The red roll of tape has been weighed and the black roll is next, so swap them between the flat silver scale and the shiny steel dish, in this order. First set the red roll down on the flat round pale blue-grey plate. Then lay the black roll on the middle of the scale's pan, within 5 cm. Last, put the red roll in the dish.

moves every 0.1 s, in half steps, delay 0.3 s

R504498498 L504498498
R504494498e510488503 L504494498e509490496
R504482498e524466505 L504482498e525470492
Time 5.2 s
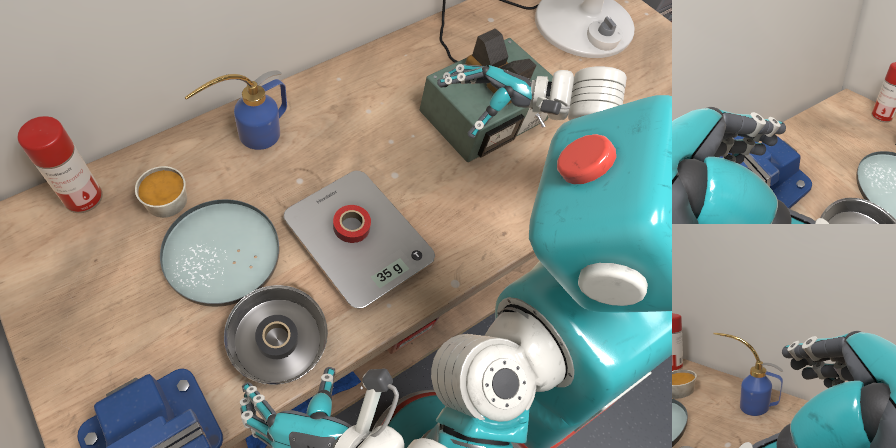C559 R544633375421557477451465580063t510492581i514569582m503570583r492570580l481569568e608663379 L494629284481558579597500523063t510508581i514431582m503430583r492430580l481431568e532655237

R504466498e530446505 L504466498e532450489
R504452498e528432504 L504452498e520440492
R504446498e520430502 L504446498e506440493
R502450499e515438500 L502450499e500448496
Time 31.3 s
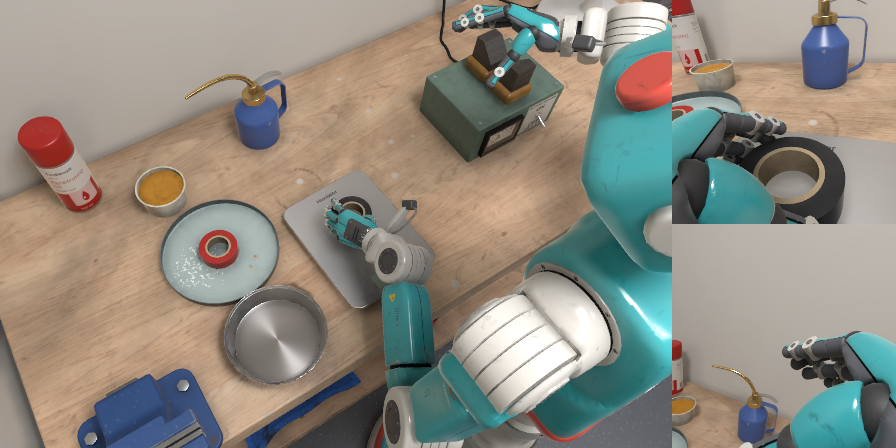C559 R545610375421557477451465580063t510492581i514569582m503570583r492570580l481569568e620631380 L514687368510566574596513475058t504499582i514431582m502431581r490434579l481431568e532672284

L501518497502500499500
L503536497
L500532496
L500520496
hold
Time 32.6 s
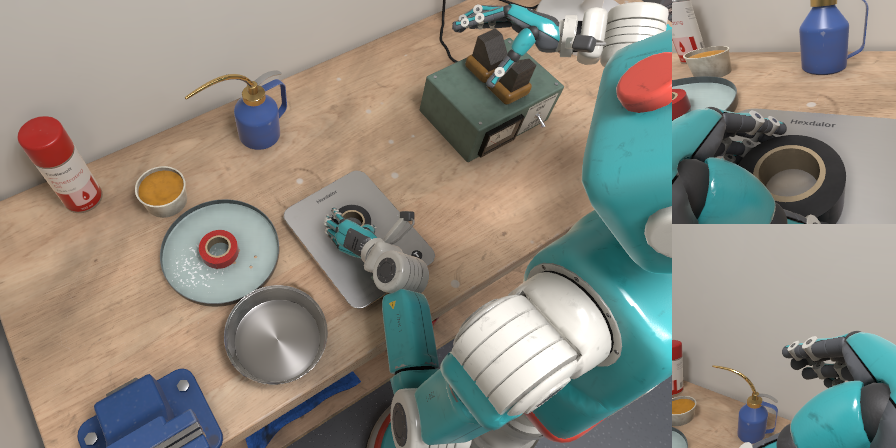C559 R545610375421557477451465580063t510492581i514569582m503570583r492570580l481569568e620631380 L514693368511565575596513475058t505499582i514432582m502431581r491434579l481431567e534672284

Lt502512496i500490494m500489495r501486495l499490492
L501498497t502513495i500492495m500492496r501489495l500493495
L495492493500498500500t504511495r501493497
L481478480500492500500i500496497e487496488
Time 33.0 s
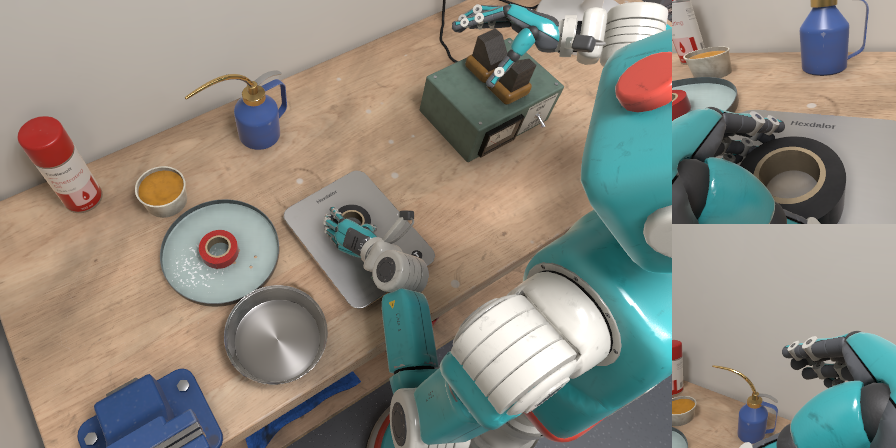C559 R545610375421557477451465580063t510492581i514569582m503570583r492570580l481569568e620631380 L514693368511565575596513475063t505503582i514429581m502429581r490431579l481430567e534672284

L462466466502484499500t503503499i500498498m501500500e479494480
L436464455502478499500t503501499i500498498
L418468452500476500500t501501499i500499498
L407476452500474500500i500498498
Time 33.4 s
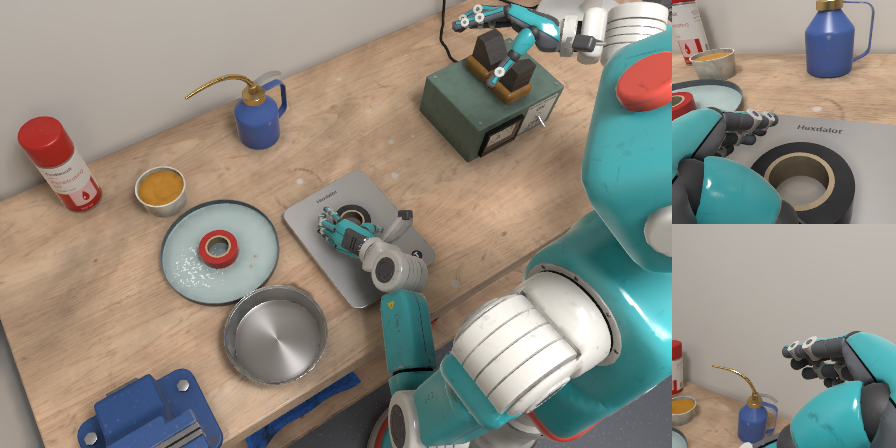C559 R545610375421557477451465580063t510492581i514569582m503570583r492570580l481569568e620631380 L512691366509566575596513477063t508516577i514423579m502421577r492420575l481423561e533672282

L404482455501474502500i500498498
L403488458501474502500i500498498e464484491
L403492458500474500500i500498498
L403498460500474500500i500498498
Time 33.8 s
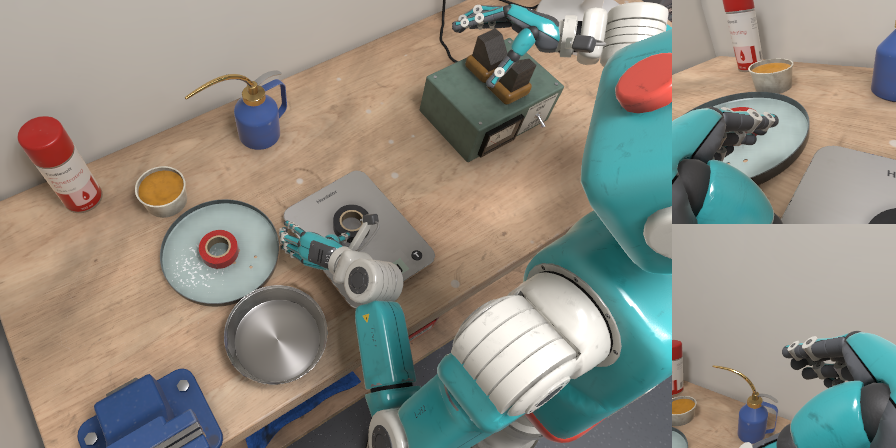C559 R545610375421557477451465580063t510492581i514569582m503570583r492570580l481569568e620631380 L495684357496565576599513494063t510517576i514423579m503421577r492420575l481423561e527669277

L414504464500474500500i500498498
L437510474501478502500i500498498
L461512484501484502500i500498497
L484506492500490500500
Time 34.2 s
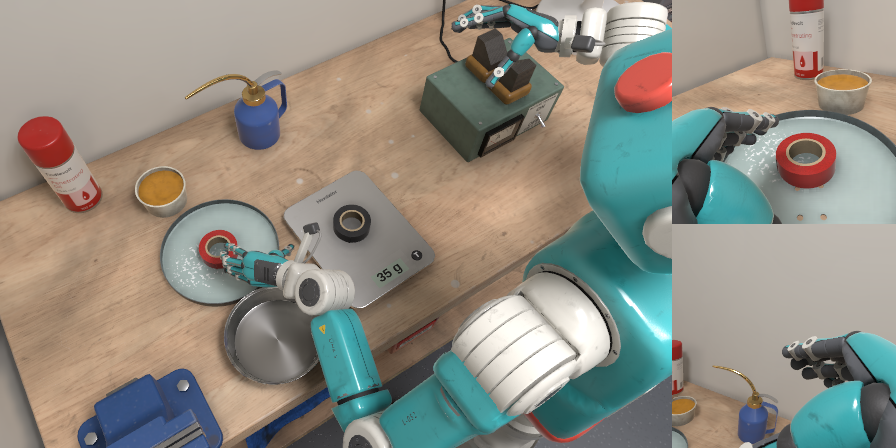C559 R545610375421557477451465580063t510492581i514569582m503570583r492570580l481569568e620631380 L474683348482565574598513513063t510517576i514424579m503421577r492420575l481423561e520666276

hold
hold
Li500499500
L502500499
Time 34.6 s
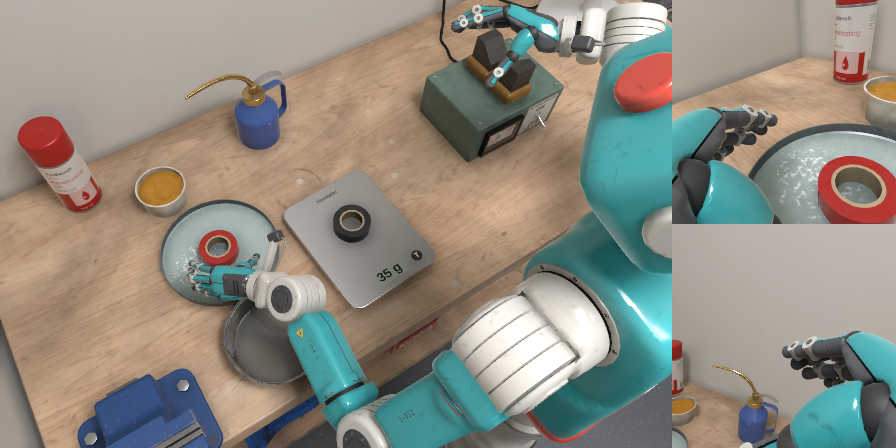C559 R545610375421557477451465580063t510492581i514569582m503570583r492570580l481569568e620631380 L464685344473565571596513525063t510517576i514423578m503421577r492420575l481423561e519666278

hold
L495512515
L487532538501500502500
L482544551
L483546554
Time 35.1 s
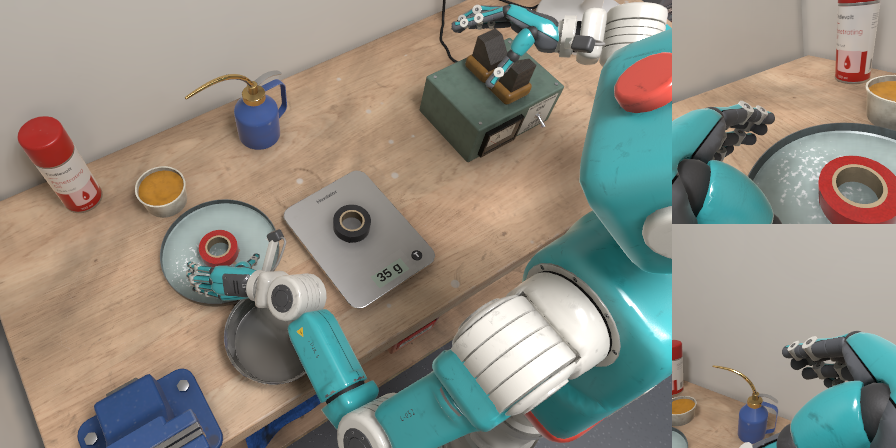C559 R545610375421557477451465580063t510492581i514569582m503570583r492570580l481569568e620631380 L464685345472565571596513525063t510517576i514421577m503421577r492420575l481423561e519666278

L487536542
L492524527500502500500
L496512512
hold
